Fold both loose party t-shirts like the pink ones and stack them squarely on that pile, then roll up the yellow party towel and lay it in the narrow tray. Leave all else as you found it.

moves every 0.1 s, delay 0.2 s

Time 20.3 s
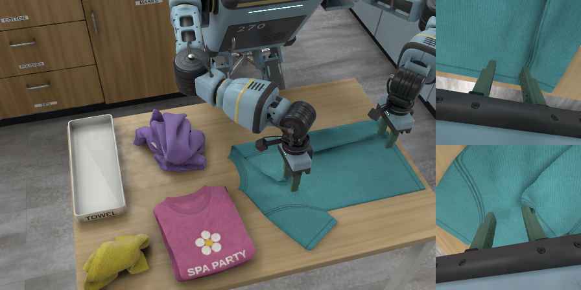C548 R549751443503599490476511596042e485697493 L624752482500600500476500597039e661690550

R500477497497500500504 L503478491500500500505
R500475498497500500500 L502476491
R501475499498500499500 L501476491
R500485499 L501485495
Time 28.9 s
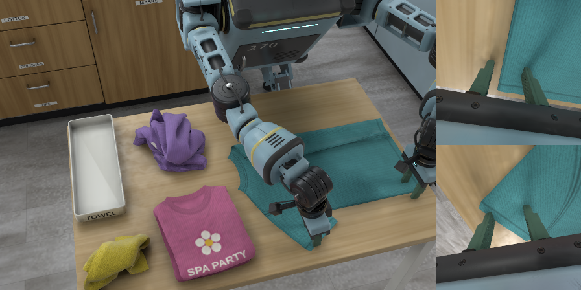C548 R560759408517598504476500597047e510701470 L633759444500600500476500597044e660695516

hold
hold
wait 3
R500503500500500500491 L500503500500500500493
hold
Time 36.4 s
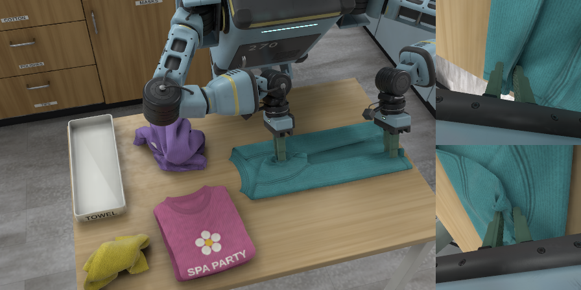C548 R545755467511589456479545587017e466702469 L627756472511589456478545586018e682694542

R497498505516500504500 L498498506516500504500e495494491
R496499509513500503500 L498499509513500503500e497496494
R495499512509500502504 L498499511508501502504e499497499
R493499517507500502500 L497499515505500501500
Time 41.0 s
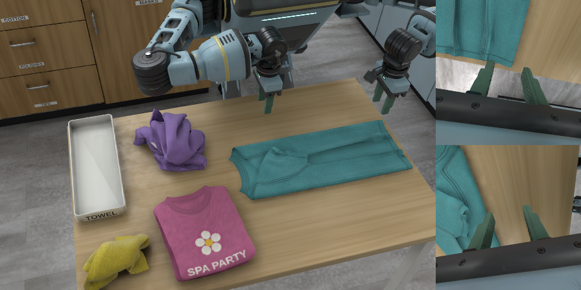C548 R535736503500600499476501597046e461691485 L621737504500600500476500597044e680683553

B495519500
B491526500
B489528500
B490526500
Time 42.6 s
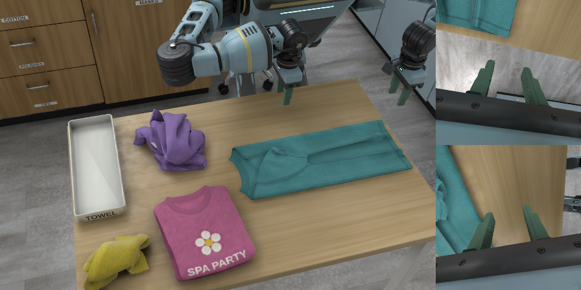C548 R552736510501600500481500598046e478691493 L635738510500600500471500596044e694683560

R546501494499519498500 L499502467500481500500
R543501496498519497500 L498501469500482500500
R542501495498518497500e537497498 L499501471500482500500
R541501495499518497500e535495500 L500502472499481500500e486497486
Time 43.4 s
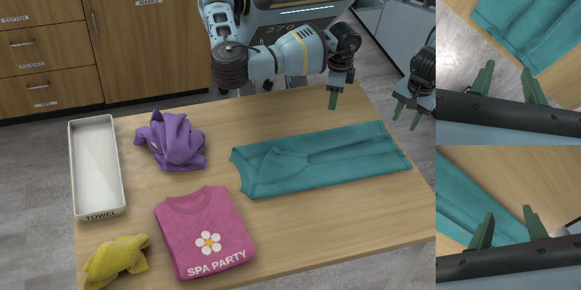C548 R588738506504600495534503594046e509690490 L634739486499600500427499568044e683683547

R530503496499519497500 L499503479500482500500
R528503497499519497500 L500504481500481500500
R527504497498518498500 L500504482500481500500
R526504498498518498500 L499504484499482500500
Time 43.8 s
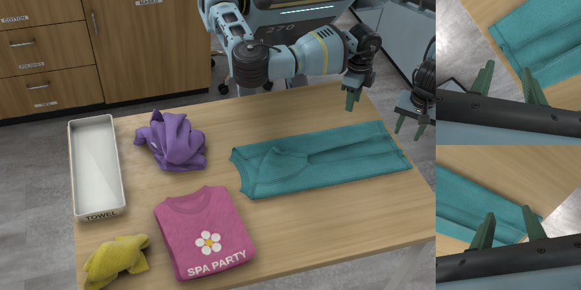C548 R602739505506599491559504581043e522690493 L634740476500600501410499544044e677683541

R523504498499519497500 L499504486499482500500
R520504498499519497500e517499507 L500504488500481500500
R519505498499518497500 L499505489500481500500
R517505499498518498500 L499505492500482500500
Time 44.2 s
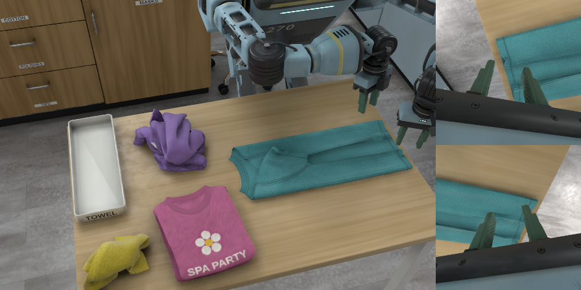C548 R613741504506599487579503561043e533691496 L634742469500600500402500518044e672685537

R514505499498519498500 L500505494500482500500
R512505499499519497500 L500505496500481500500
R510506499499517497500 L500506497500482499500
R508509500499510499500 L500508498500489499500
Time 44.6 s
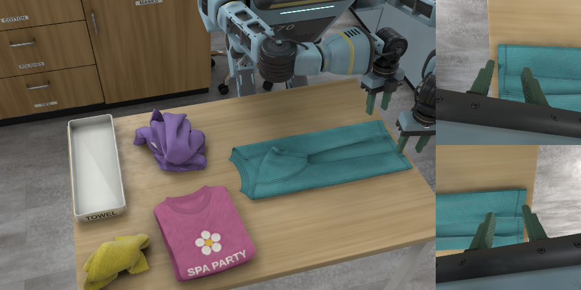C548 R620743503505598483595501533043e541692500 L634745466499600501401500485044e669686534

R507511500 L500510500
R507515501 L500513500
R505518501 L500516500
R504520502e504508503 L500519500
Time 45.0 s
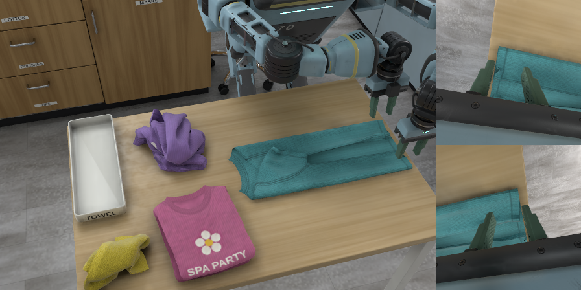C548 R623747503504598481597500524043e544694502 L634748466500600500403500476044e668687534

R503519502e502507502 L500518500
R501512501 L500511500
R500504500
hold
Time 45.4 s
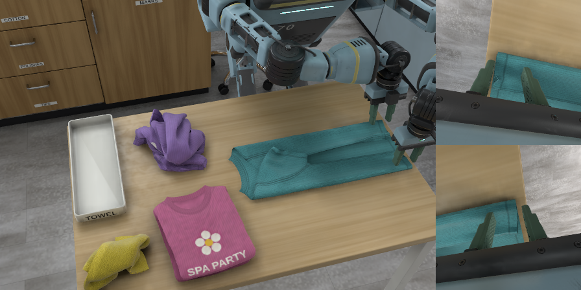C548 R625755504504598481597500524043e546698503 L634756466500600501403501476044e668691534

hold
hold
R500503500 L500502500
R500505500 L500505501
R500506499 L500507501
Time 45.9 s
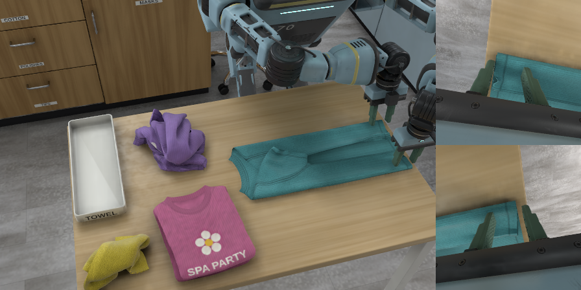C548 R625756504504598481597500524043e546698503 L634756465500600500403500476044e668692534

R500506499 L500507500500500500497
R500506500 L500507500500500500508
R500506500 L500506501
R500504500 L501505501
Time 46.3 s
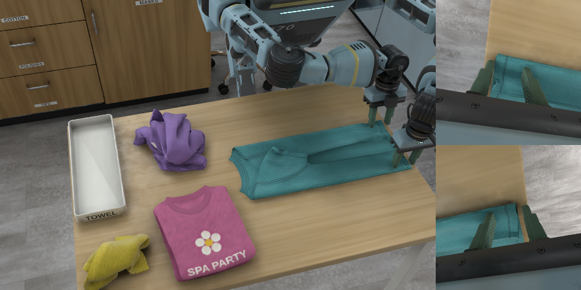C548 R625758503504598481597500524043e546700503 L634758466500600500403500476042e668693534

hold
R500504500
L500505500500500500500
hold
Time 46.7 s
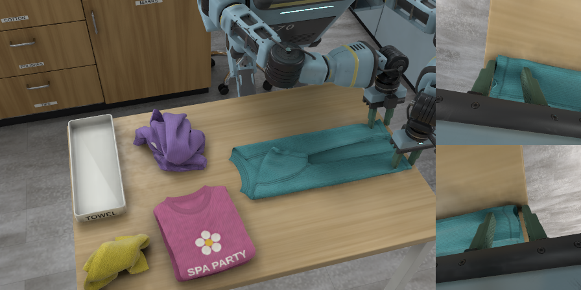C548 R624758503504598481597501524043e546700504 L634759466500600500403500476042e668693534

hold
R500504500501501499500
R500504500501501499493 L501504501501500500493
L500504500
R499504500
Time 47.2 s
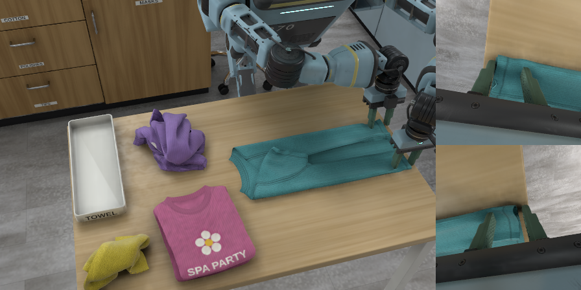C548 R624758503504598481597501524043e546700503 L634759466500600499403499476042e669693534

R500504500
hold
hold
R500504500501500500492 L500504500500500499494
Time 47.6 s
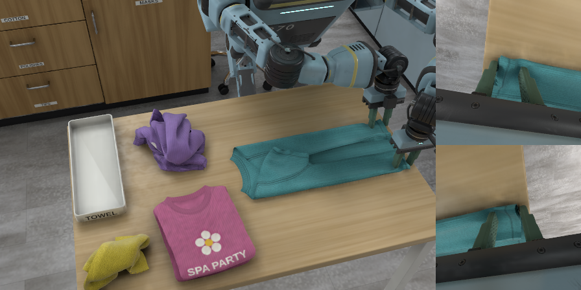C548 R624758503504598481597500523036e546700503 L634759466499600500403499476035e668693534

R499504500
R499504500500500499490 L499505500501500499493
R498504500 L498504500
R497504499501499499496 L498504500501500500494
R497504499501500500500 L497505499e496498497
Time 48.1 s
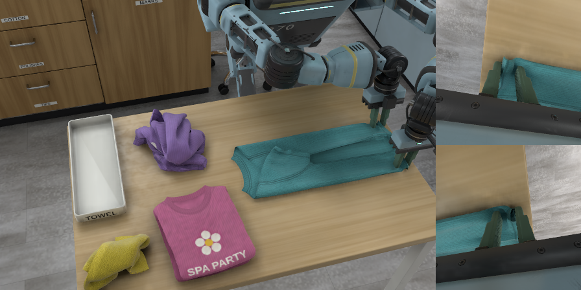C548 R623759503504598481597500523021e545700503 L633759466500600500403499476023e668693534

R497504499500500500493 L497505499500500499493
R496504499 L496504499
R496504499501500500496 L497504499501500500496
R496504498 L497505499
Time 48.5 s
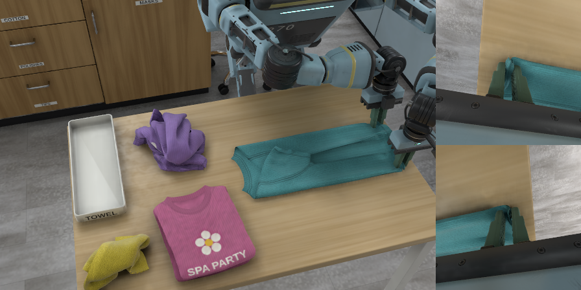C548 R622758503505598481597500524011e544700502 L632759465500600500403500476012e667692533

R497504499 L497505500
R497504500500500500500 L497504500
hold
R498504499
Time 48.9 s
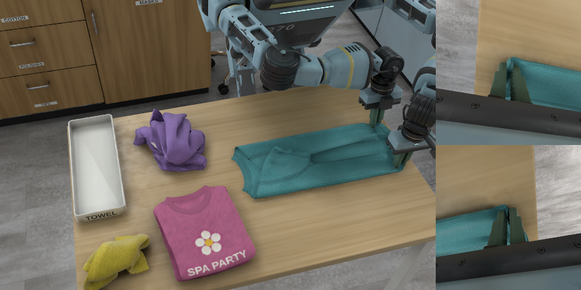C548 R621758503505598482597500524006e543700501 L631759465500600500403500476008e666692532

L499505500
hold
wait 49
R498497499 L498497500
R497490499 L498490499
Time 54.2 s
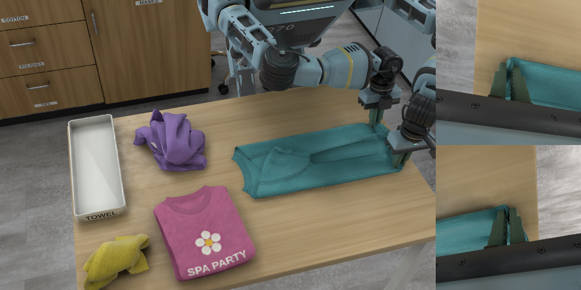C548 R621758503505598481597500524006e542700501 L631759465500600500403500476008e666692532

R497486499 L497485499
R497484500e498488498 L497483499
R497484500 L497484499
R496485499 L496485499
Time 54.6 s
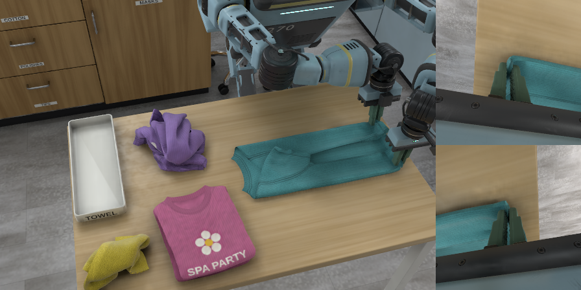C548 R620753502505598481597500524006e541697500 L629753465500600500403500476008e665690532

R495485498499500500500 L495485499499500500500
R494485498 L494485498498500499500
R492486498499500500500 L493485498498500499500
R491486497498500500500 L491486498498500499500
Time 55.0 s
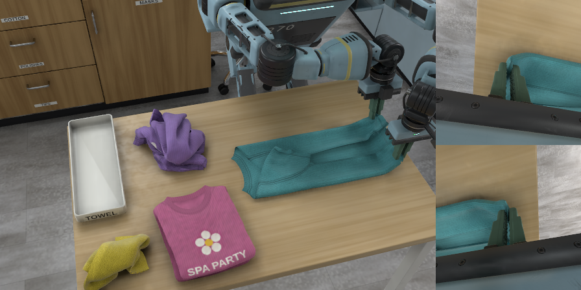C548 R618747502505598480597500524006e540694499 L628747464500600499403500476008e665687532

R490486498498500500500 L489487498498500500500
R488487498498500500500 L488487497497500500500
R487487497 L487486497
R486487496498500499500 L486487497498500499500
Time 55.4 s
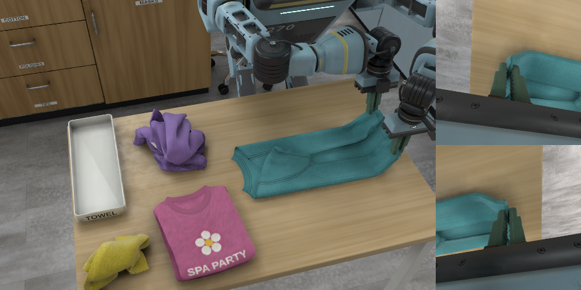C548 R613740501505597478597500524006e535690497 L623740463501600495403500476008e663683531

R485487496 L485488496498500499500
R485489497499500500500e485491495 L485488496498501499500
R491493498499500500500 L491492498498500500500
hold
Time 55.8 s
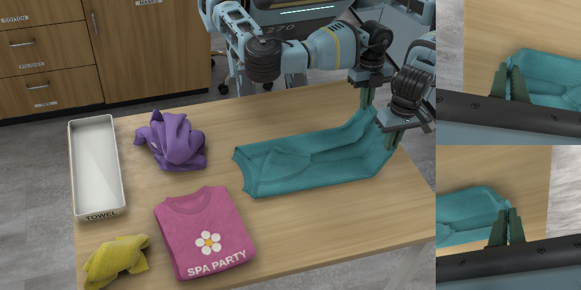C548 R607735499506597476597500524006e530688495 L617735462502600493403500476008e660681530

R500500500
hold
hold
hold
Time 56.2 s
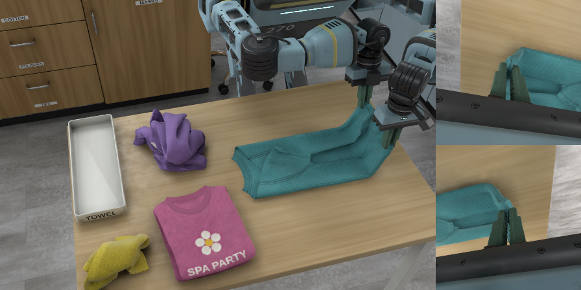C548 R606734499506597475597500524006e528686494 L616734461502600491403500476008e659680529

hold
B500499500
B500496500
B500491500
B500487500
B500483500
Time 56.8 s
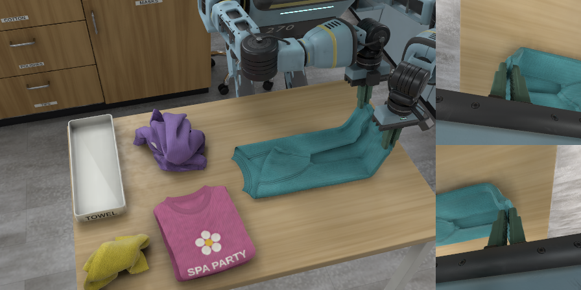C548 R605734499506597475597500524006e527686494 L615734461502600491403500476008e658680529

B500479500
B500475500
B500472500
B500470500
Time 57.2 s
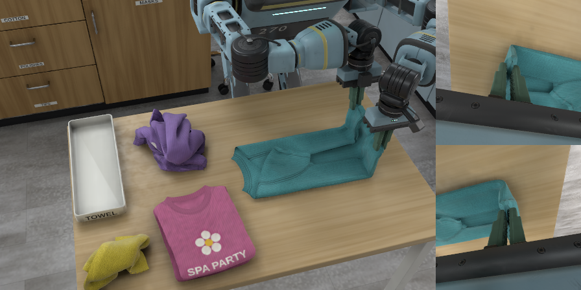C548 R599734497506597475597500524006e520686493 L608734459502600491403500476008e651680528

B500467500
B500465500
B500464500
B500463500
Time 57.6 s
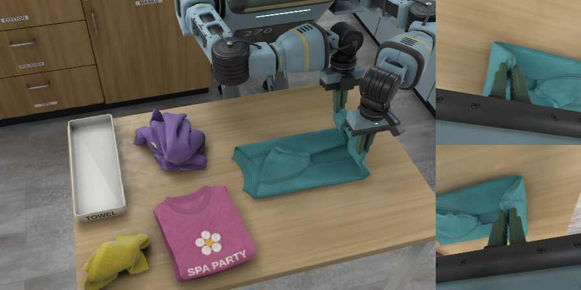C548 R584734493506597475597500524006e504686488 L594734456502600491403500476008e635680523

B500462500
B500462500
B500463500
B500464500
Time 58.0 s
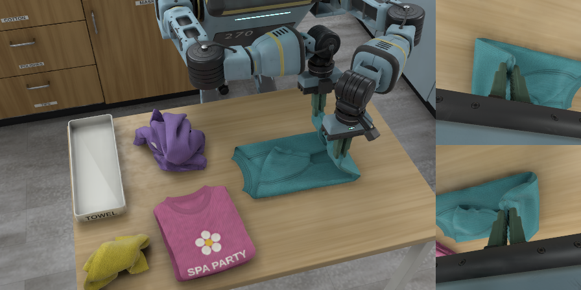C548 R570734490506597475597500524006e492686485 L580734452502600491403500476008e623680520

B500465500
B500467500
B500469500
B500472500
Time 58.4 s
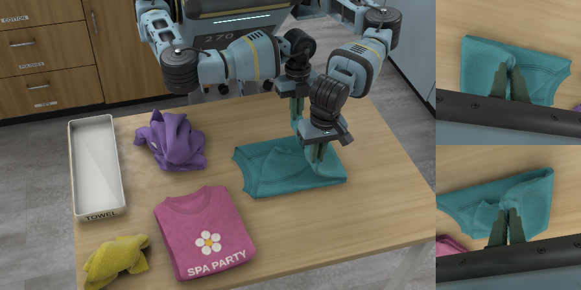C548 R554734486506597475597500524006e476686481 L564734448502600491403500476008e607680516

B500475500
B500479500
B500482500
B500486500
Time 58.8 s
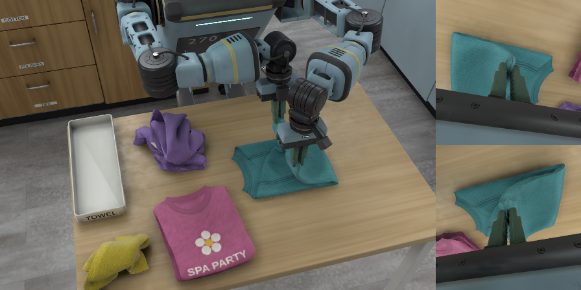C548 R542734483506597475597500524006e464686478 L552734445502600491403500476008e595680513

B500491500
B500495500
hold
hold
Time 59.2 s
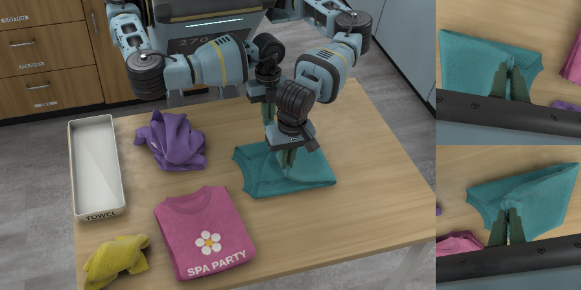C548 R536734481506597475597500524006e458686477 L546734444502600491403500476008e588680512

hold
hold
hold
hold
